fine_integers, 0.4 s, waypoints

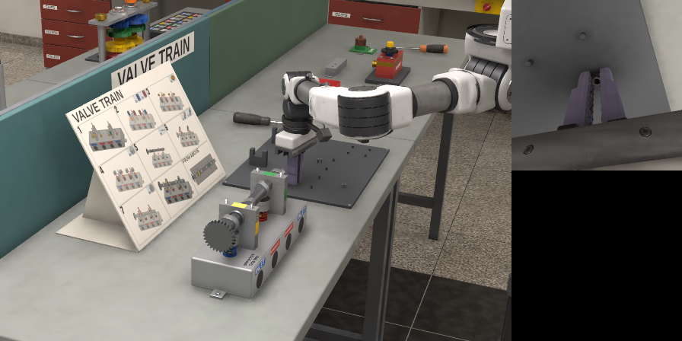R 650 8 883, 0 -1 -100, 24 97 -1, 9. Base. Camera 146 1753 1671, 30 -87 -39, -94 -34 3
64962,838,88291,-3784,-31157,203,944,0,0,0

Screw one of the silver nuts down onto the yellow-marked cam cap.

64991,3087,94030,-3452,-31210,190,3,5,4,1
